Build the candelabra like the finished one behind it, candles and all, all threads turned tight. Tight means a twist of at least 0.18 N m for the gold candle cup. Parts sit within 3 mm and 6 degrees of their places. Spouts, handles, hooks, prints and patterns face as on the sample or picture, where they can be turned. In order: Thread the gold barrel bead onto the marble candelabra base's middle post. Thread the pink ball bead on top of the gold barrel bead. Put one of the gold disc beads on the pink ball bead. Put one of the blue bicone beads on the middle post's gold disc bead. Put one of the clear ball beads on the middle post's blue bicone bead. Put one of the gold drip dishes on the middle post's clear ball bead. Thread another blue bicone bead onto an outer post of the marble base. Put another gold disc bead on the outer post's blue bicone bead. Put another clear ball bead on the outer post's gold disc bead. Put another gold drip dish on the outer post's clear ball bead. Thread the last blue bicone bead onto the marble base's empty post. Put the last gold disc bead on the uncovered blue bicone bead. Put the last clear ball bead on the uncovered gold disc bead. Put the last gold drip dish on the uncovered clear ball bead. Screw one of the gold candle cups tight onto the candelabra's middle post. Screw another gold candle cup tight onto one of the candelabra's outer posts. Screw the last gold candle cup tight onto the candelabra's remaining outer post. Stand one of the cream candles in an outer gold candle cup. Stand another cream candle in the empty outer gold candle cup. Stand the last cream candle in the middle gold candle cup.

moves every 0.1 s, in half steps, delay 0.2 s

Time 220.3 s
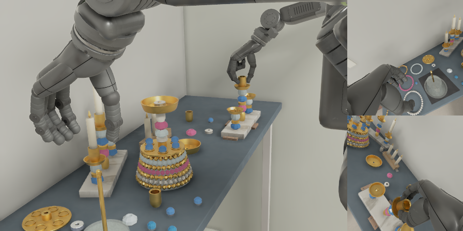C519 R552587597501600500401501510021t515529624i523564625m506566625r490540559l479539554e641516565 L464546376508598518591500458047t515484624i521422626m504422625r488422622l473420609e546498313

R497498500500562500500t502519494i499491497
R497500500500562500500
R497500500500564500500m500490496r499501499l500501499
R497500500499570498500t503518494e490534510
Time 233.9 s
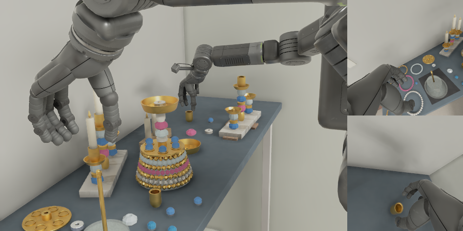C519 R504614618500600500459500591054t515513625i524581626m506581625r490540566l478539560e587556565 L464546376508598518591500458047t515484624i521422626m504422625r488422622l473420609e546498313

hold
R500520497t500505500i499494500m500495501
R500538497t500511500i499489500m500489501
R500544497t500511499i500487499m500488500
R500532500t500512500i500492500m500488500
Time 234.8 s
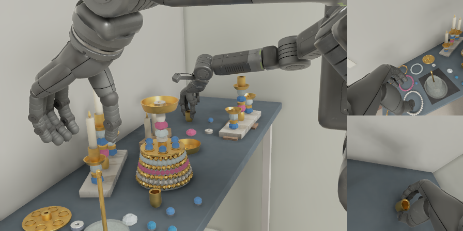C519 R505622617500600500458500591026t515526625i524567626m506566626r490540566l478539560e586559563 L464546376508598518591500458047t515484624i521422626m504422625r488422622l473420609e546498313

Rt502515496i499495498m500494497r500500497
R500500500500498500500t501515496i499494498m500493497r500500497l501500497
Rt501515496i499492498m500492497r500500497
Rr500500497l501500498
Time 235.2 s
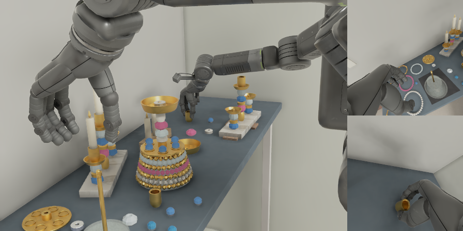C519 R505622617500600500457500590023t515528624i524566625m506565625r490540564l479539558e586559564 L464546376508598518591500458047t515484624i521422626m504422625r488422622l473420609e546498313

Rr500500497l500500498
Rr500500497l500500498
R501496502
R507482502500496500500r500501497l500501498
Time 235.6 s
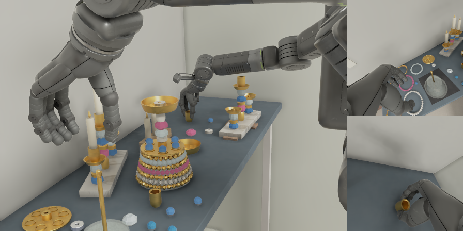C519 R505622617500600500457500590022t515528624i524565625m507565625r490540561l479539555e586559564 L464546376508598518591500458047t515484624i521422626m504422625r488422622l473420609e546498313

R514464502501492502500
R528452504500482500500
R542450505500470500500r500501499l500501498
R549452508500464500500
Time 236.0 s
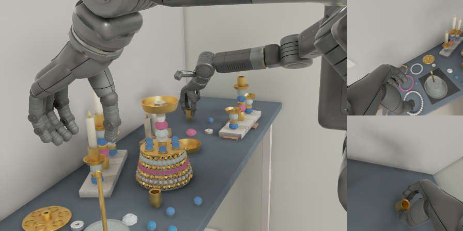C519 R506619617500600500454500589022t515528624i524565625m507565625r490540558l478540553e589558565 L463546376508598518591500458047t515484624i521422626m504422625r488422622l473420609e546498313

R548456506498462501500
R548458506498460501500r499501499
R549462505500460500500
R554462504500462500500
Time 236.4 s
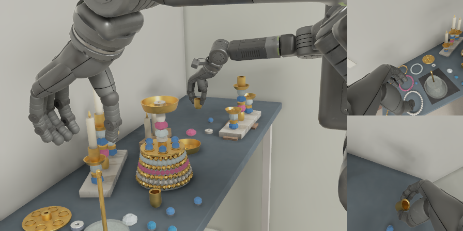C519 R515609618500600500435500576022t515528624i524565625m507565625r490541557l478541551e603551569 L464546376508598518591500458047t515484624i521422626m504422625r488422622l473420609e546498313

R558464503499462498500
R564466504499462498500
R565470503499460498500
R565474505498462501500
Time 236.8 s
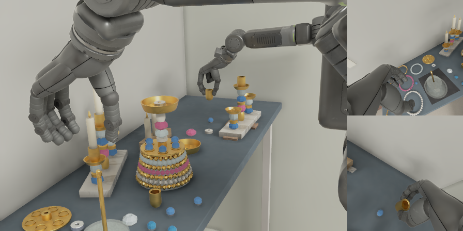C519 R526601619500600501416500555022t515528624i524565625m507565625r490542556l478541551e615544571 L464546376508598518591500458047t515484624i521422626m504422625r488422622l473420609e546498313

R562480505498462501500
R561482503500460500500
R561486501499460498500
R560494499499462498500
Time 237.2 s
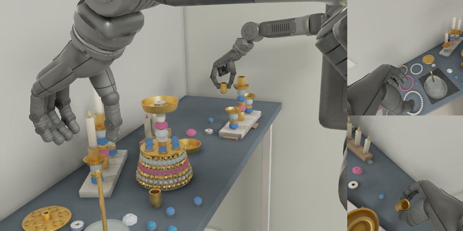C519 R540596620500600500405500530022t515528624i524565625m507565625r490542556l478541551e625536570 L464546376508598518591500458047t515484624i521422626m504422625r488422622l473420609e546498313

R559500497500466500500
R551510494500472500500
R541516494500480500500
R521512494
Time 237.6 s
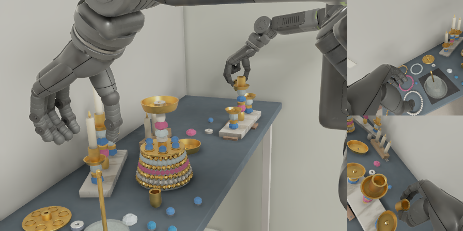C519 R553595620500600500400500503022t515528624i524565625m507565625r490542556l478541551e630532569 L464546376508598518591500458047t515484624i521422626m504422625r488422622l473420609e546498313

R506504498499496498500
hold
hold
hold
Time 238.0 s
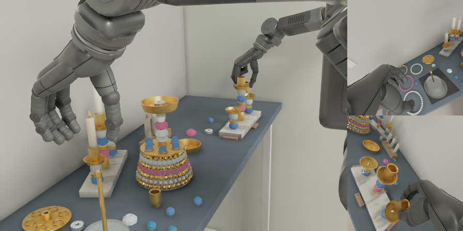C519 R559597619500600500400500494022t515528624i524565625m507565625r490542556l478541551e632530569 L464546376508598518591500458047t515484624i521422626m504422625r488422622l473420609e546498313

hold
R499498498
hold
R499500498
hold
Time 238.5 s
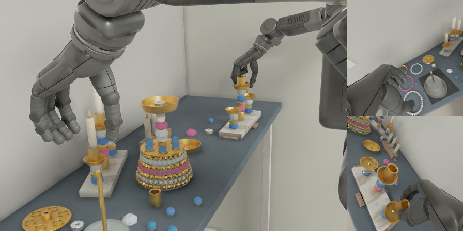C519 R558597619500600500400500494022t515528624i524565625m507565625r490542556l478541551e632530569 L464546376508598518591500458047t515484624i521422626m504422625r488422622l473420609e546498313

hold
R497498500
R503500498
R512502496
R516504498
